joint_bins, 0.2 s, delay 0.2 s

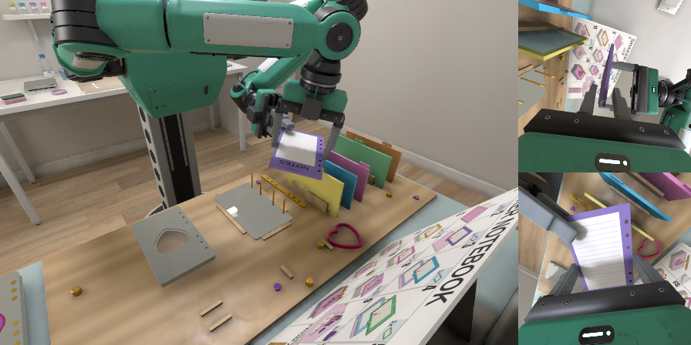R joints 106 4 -104 64 -68 95 -73, 654 15 189, -12 -12 -99, 75 64 -16, 96. L joints 110 20 -128 130 3 -91 44, 582 41 186, 98 -17 -11, 13 12 98, 28. Torso joints 546. Base. Camera 996 -348 449, -67 50 -55, 60 80 0

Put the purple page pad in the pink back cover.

128 128 128 128 128 128 128 200 126 130 131 139 130 117 129 66 128 128 128 128
